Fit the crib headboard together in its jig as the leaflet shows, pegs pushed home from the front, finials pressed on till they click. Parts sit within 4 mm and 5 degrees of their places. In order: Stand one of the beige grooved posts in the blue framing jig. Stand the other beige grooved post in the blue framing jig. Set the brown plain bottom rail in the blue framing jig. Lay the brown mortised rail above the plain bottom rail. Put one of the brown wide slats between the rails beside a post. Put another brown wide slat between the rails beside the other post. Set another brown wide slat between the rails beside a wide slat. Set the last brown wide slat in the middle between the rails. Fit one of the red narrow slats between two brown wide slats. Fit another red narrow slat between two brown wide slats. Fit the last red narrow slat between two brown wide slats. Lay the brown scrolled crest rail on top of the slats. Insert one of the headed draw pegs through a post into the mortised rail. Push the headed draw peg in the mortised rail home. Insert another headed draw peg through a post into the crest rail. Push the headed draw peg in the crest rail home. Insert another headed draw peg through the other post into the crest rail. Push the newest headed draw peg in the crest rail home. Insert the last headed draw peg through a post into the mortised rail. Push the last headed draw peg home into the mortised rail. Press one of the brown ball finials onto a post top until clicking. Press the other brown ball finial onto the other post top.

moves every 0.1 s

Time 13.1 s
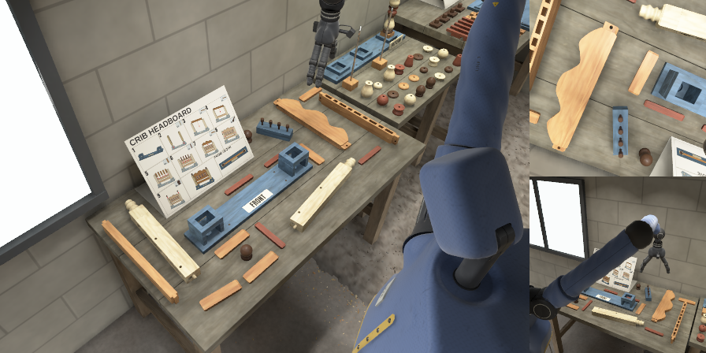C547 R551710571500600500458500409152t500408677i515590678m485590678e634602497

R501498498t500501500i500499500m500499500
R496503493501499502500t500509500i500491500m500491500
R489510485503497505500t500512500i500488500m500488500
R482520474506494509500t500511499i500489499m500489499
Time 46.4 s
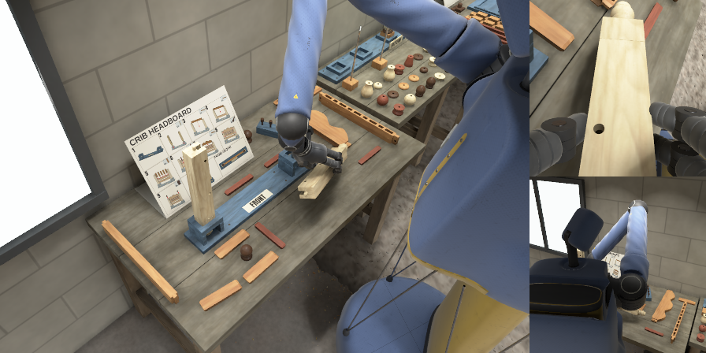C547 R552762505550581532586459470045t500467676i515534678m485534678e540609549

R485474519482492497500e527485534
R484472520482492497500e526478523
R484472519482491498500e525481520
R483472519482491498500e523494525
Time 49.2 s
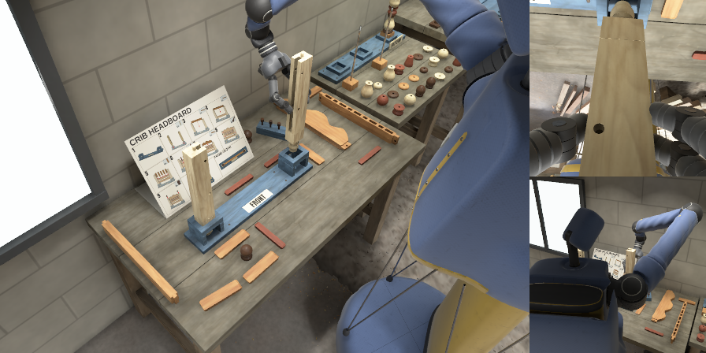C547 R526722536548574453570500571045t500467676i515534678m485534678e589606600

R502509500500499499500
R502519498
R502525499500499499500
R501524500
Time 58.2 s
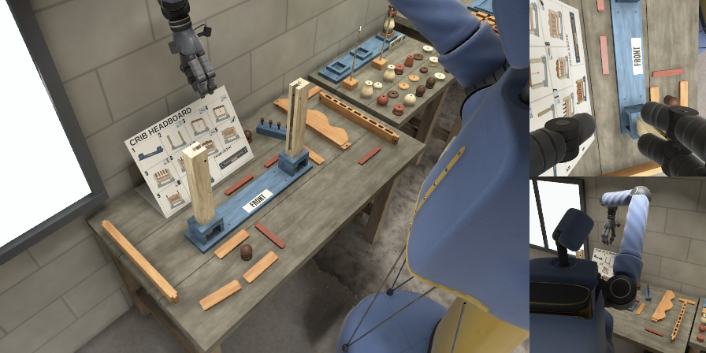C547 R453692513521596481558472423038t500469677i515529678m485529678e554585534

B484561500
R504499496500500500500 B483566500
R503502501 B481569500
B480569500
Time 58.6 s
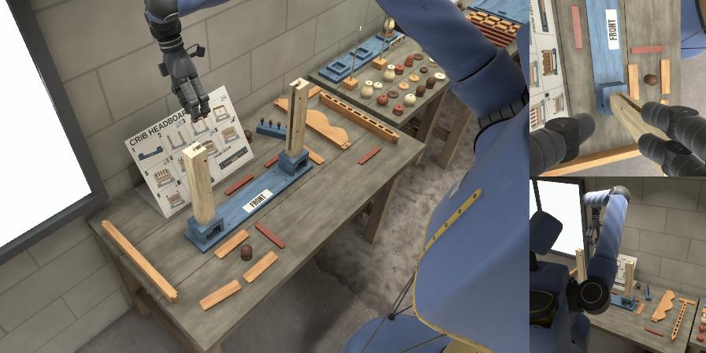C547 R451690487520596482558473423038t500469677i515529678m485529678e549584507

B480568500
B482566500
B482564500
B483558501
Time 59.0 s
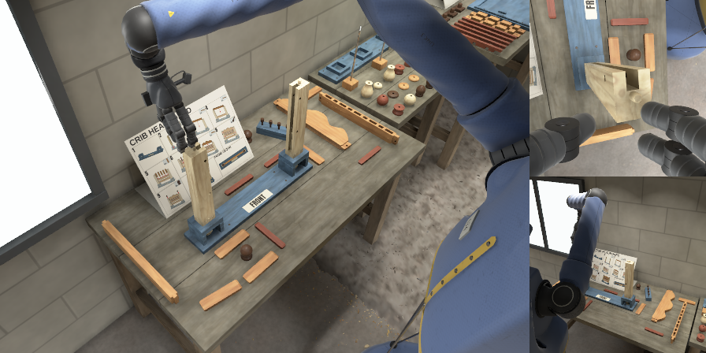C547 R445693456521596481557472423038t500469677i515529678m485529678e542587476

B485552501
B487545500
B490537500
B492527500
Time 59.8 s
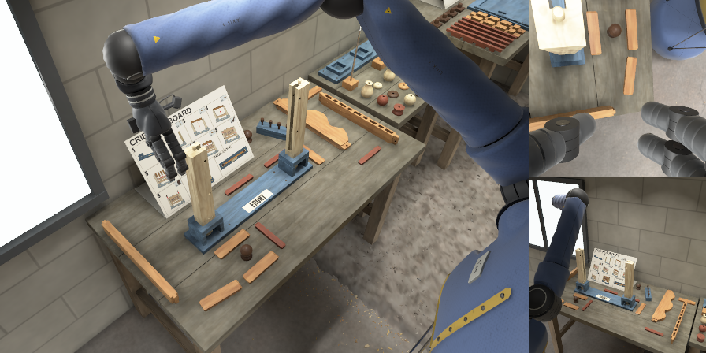C547 R443692435521596481558472423038t500469677i515529678m485529678e539587451

hold
hold
hold
R493504496502506500500
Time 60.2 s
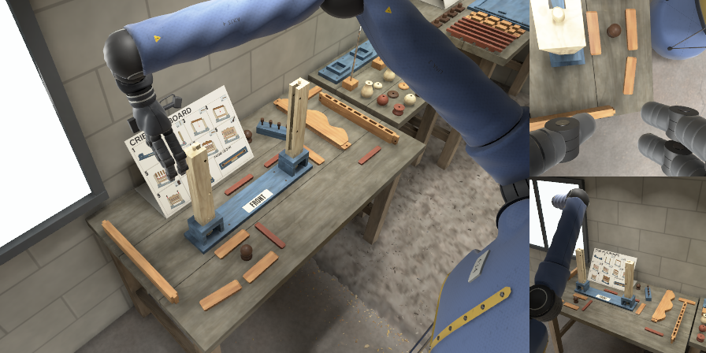C547 R442692435521596481557473423038t500469677i515529678m485529678e539586451

R483510494504512501500
R472517492506518501500
R465520489507523501500
R462525488508527502500
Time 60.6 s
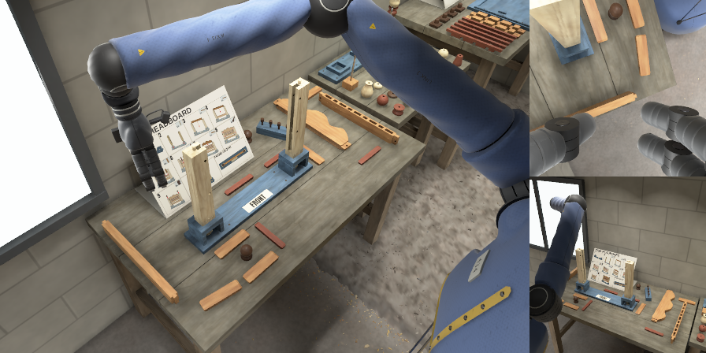C547 R430700432515598485533480408038t500469677i515529678m485529678e532595449

R462530488509528502500
R466538491509528502500
R469547491509528503500
R474555495508528504500
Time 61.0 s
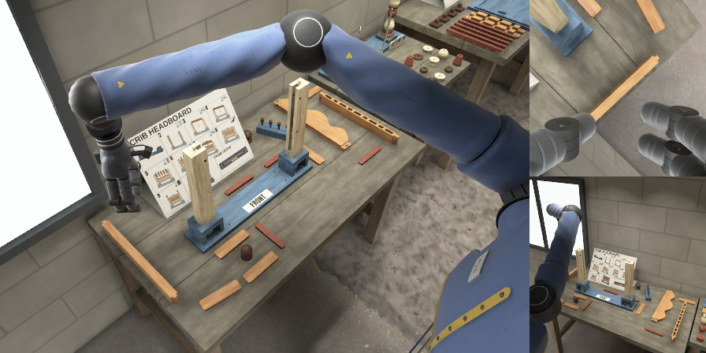C547 R417714429509599491499492400038t500469677i515529678m485529678e521611444

R479560497506527505500e484547505
R484564499505526505500e488548509
R487565500505524505500e491548509
R490566501505523505500e491549507
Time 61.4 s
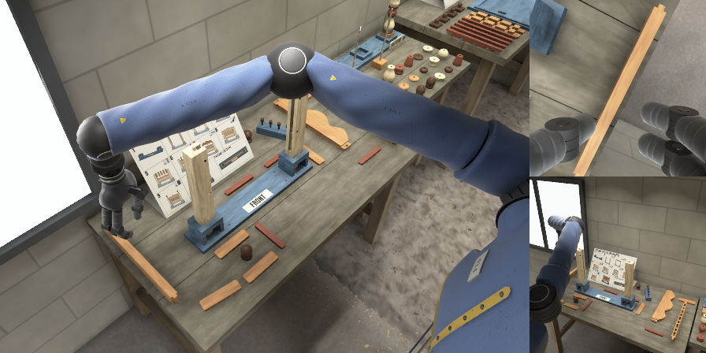C547 R408744428501600498459499409038t500469677i515529678m485529678e516629446

R491565500505522505500e491548502
R492562500504520505500
R493556500504518505500
R495544501503514504500
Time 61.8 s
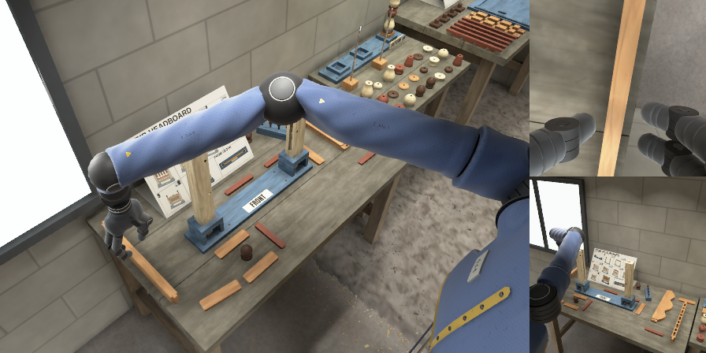C547 R405769429496600504435501424038t500469677i515529678m485529678e512648446

R497530500502510503500
R499515500
R500503500501502501500
hold
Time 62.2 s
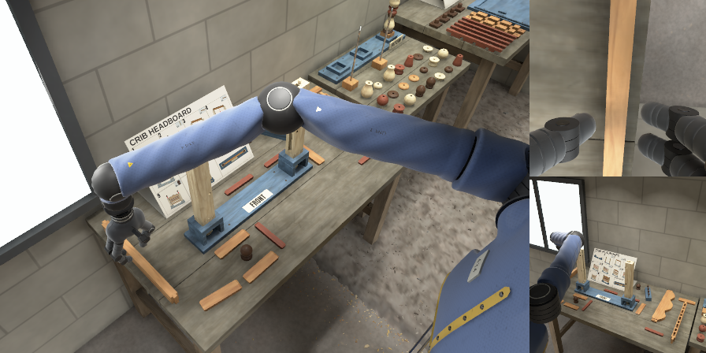C547 R404775429494600506430500428038t500469677i515529678m485529678e512654445

hold
R501499499
hold
R501498498
R501497497
hold
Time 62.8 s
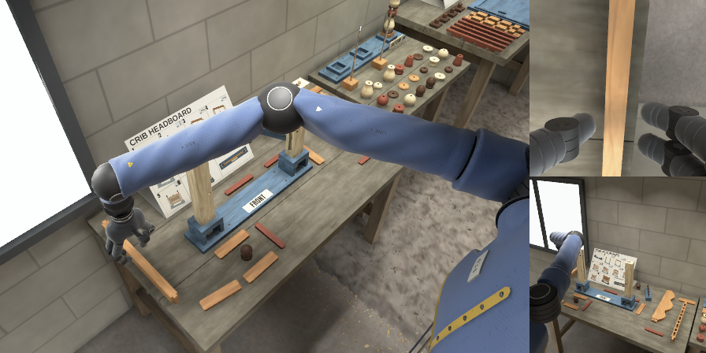C547 R404775429494600506430500428038t500469677i515529678m485529678e512654445

hold
hold
R501510500
R501521500
R502527500
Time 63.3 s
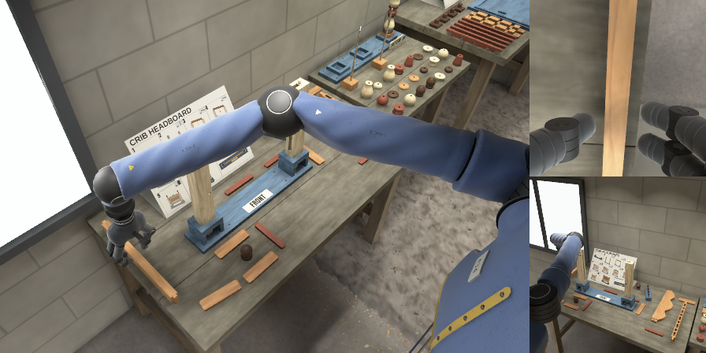C547 R404779429494600506430500428038t500469677i515529678m485529678e511657445

R501524500500499500500
R502520500e496516492
R501513500
R501505499
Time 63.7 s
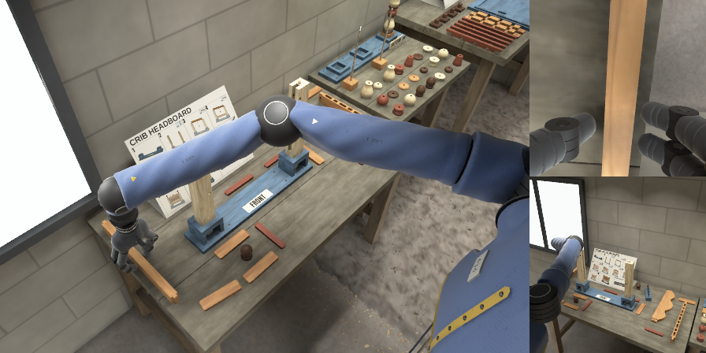C547 R404788430494600506431500428038t500469677i515529678m485529678e511662443

R501501498
hold
hold
Rt500504500i500496500m500496500
Rt500512500i500488500m500488500
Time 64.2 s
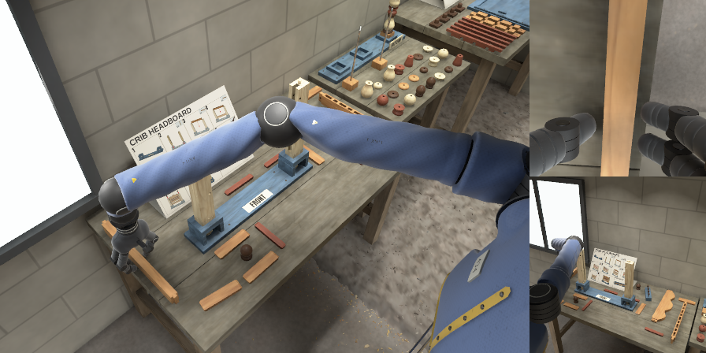C547 R404789430494600506431500428036t500470677i515529678m485529678e511663443

Rt500512500i500488500
Rt500501500i500499500m500499500
Rt500507497i500495498m500495498
Rt500518492i500487494m500487495
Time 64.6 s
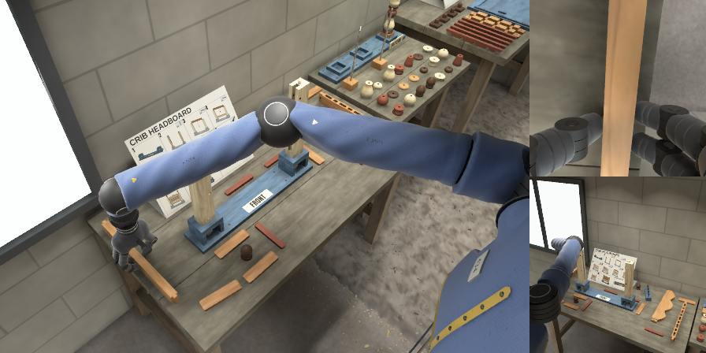C547 R404789430494600506431500428022t500477677i515522678m485522678e511663443

Rt500527487i500479491m500480492
hold
R501496499t500525488i500479492m500480492
R501487499
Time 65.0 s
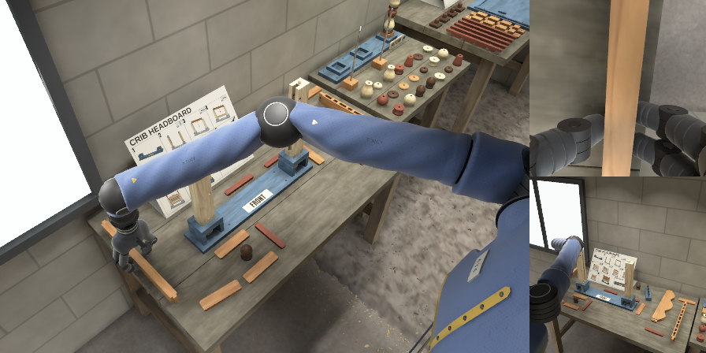C547 R404789430494600506431500428018t500480675i515520677m485520677e511663443

R501477499
R502468499500501500500
R503462500500503500500
R507455502500507500500
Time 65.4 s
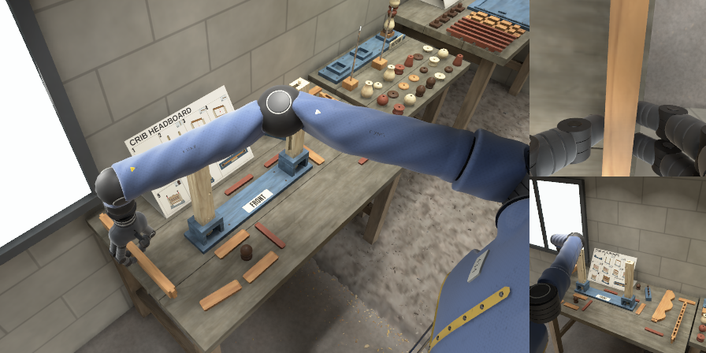C547 R405778430494600506430500429018t500480675i515520677m485520677e512655446

R510449502500511500500e506474509
R513445503499515499500e507470508
R515442503499517499500e508469508
R516442504500518499500e509463505
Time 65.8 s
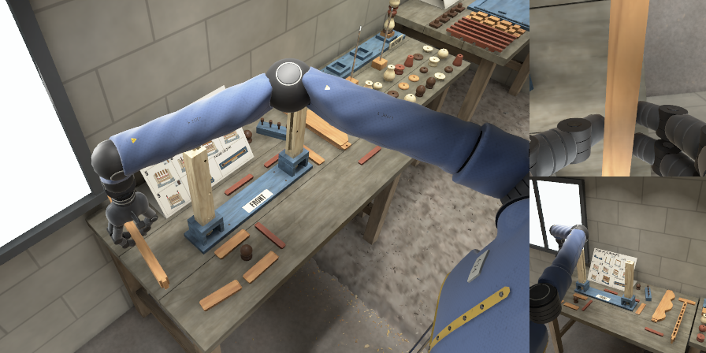C547 R409756431495600506417500444018t500480675i515520677m485520677e516642453

R517442504500518499500e510456501
R517442503499518499500e510454497
R517442504499519499500e512453495
R517442505499519499500e512458496
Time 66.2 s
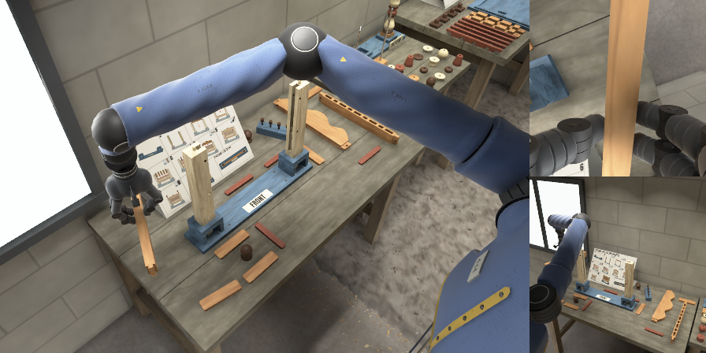C547 R416733434497600507405499467018t500480675i515520677m485520677e523621455

R518442505500519499500e513460495
R519443506500518499500e515458493
R520443507499518499500e517458493
R522444508499518499500e519460494
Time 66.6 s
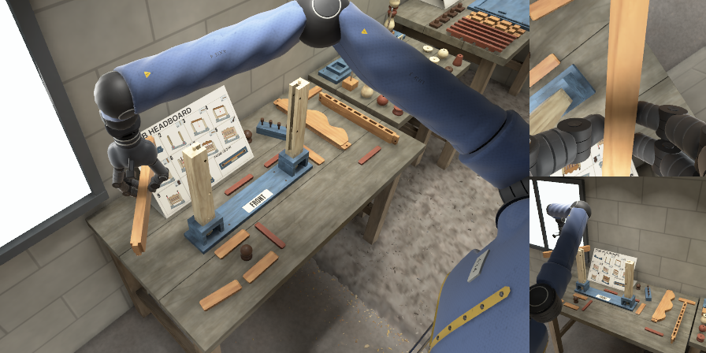C547 R423710437499600507400500493018t500480675i515520678m485520677e531602455

R524446510500518499500e520463496
R527448512500518499500e523463497
R530451515500518499500e525465500
R535456519500517499500e528472508
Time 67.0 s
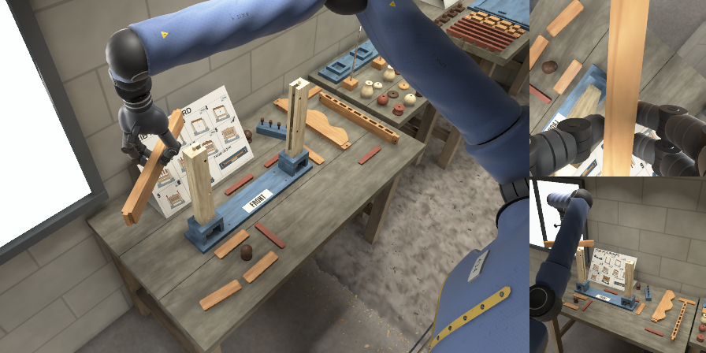C547 R434689442501600506402500519018t500480675i515520678m485520677e543585456

R538462522500515499500e531473512
R542471527500514499500e534475514
R544477531500513499500e535481520
R545486534501512499500e535491527
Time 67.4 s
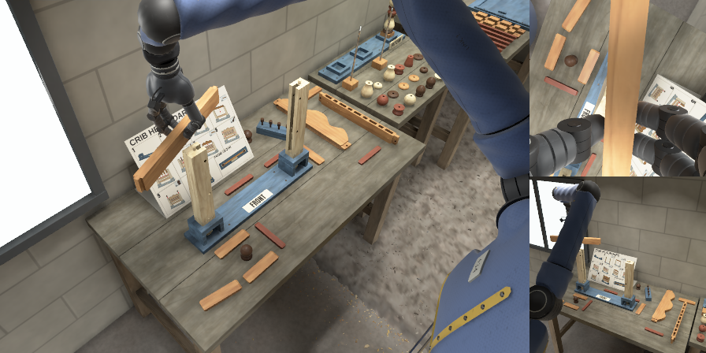C547 R451677454503600506408500539018t500480675i515520678m485520677e559574464

R544492536501512499500e534496531
R542498538501512499500e532501531
R541501539500511499500e532504531
R541506540500510499500e532507531
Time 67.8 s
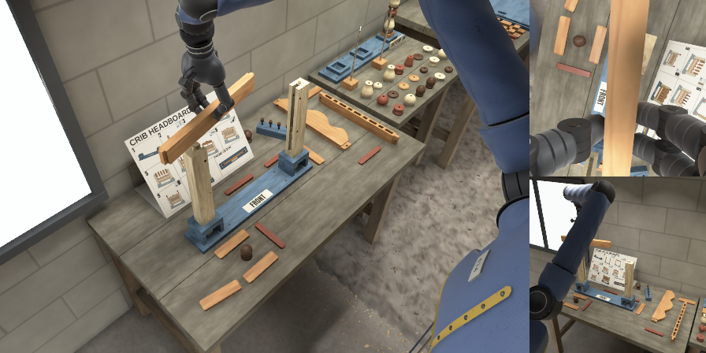C547 R468676471504600506416500554018t500480675i515520678m485520677e574573478

R541508539501510499500e531508530
R540508539501510499500e531509528
R538509538501509499500e529510526
R533511533501508499500e525511523
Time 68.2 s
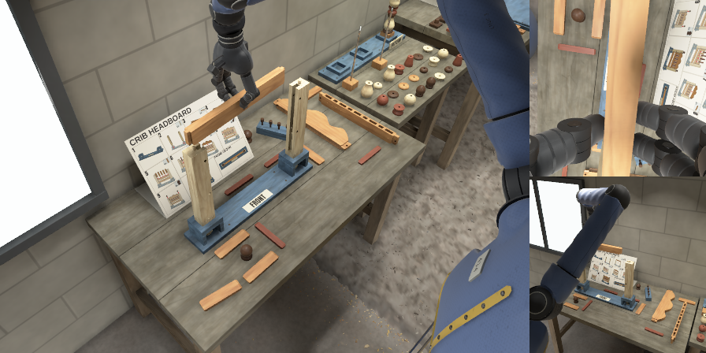C547 R484680488505600506424500565018t500480675i515520678m485520677e589576491

R525513524501506500500e518511518
R514515513501504500500
R506516504
R501510499
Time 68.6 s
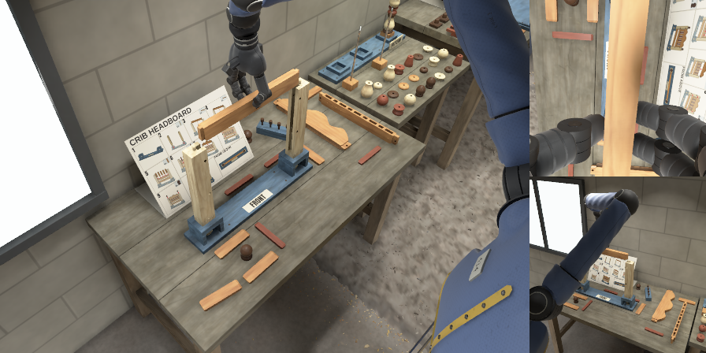C547 R491688496506600506428500570018t500480675i515520678m485520677e595580497

Rt500524489m500479491
hold
R501497498
hold
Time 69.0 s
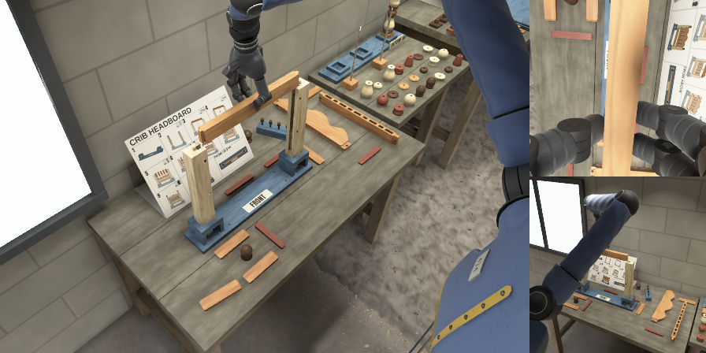C547 R491689496506600506428500570018t500480675i515520678m485520677e595580497

hold
hold
R500497497
R500497497
hold
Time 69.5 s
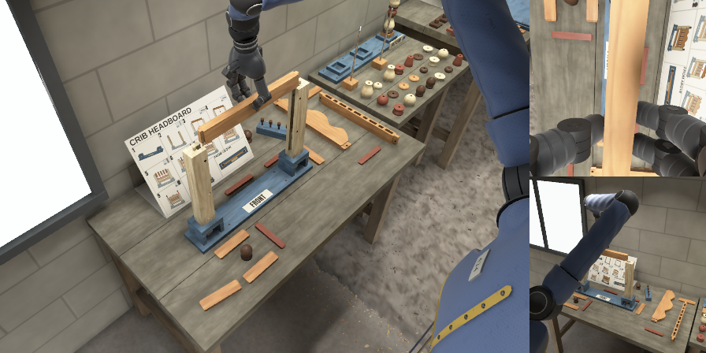C547 R491689495506600506428500570018t500480675i515520678m485520677e594580497

hold
R499501498501500501500
R498505497
R499508497501500501500
R500508498
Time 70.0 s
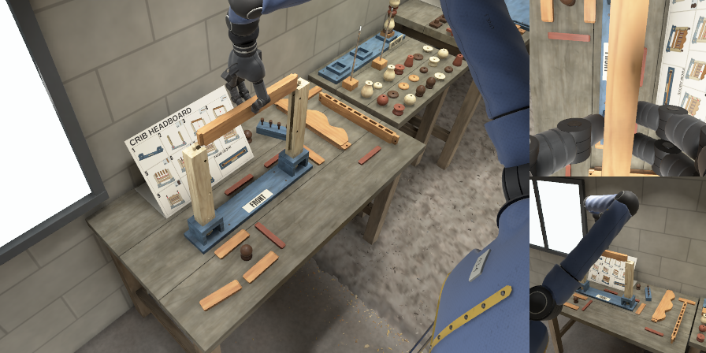C547 R490691495505600507428498570018t500480675i515520678m485520677e594582498

R501509499
R501510499e496506503
R500514498e495507503
R500519498e494511505
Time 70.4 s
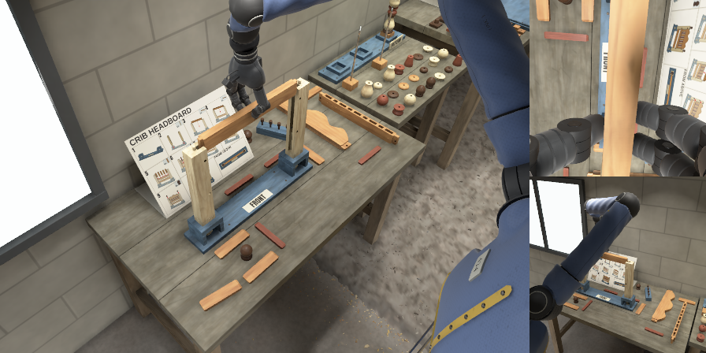C547 R490697495505600508428498570018t500480675i515520677m485520677e593584499

R501529498e492517509
R501538499e491521511
R500543498e491532517
R500544499e491541521
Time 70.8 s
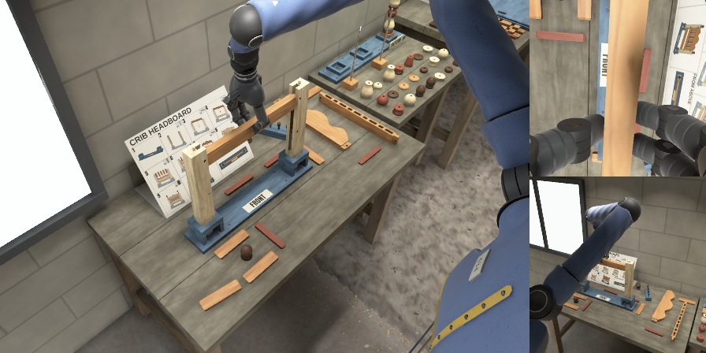C547 R490712495505600508428498570018t500480675i515520678m485520677e590592503

R501544499e491538518
R501544499
R501544498e491539515
R501544498e492541515
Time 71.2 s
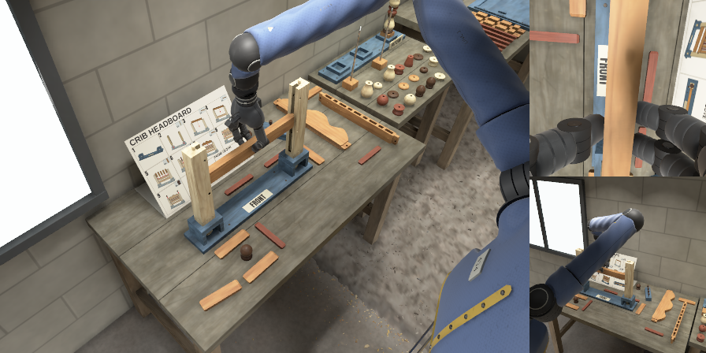C547 R490732495505600508428498570018t500480675i515520678m485520677e586607510

R501545499e491535511
R500543499e491535510
R501539498e493539511
R501533498
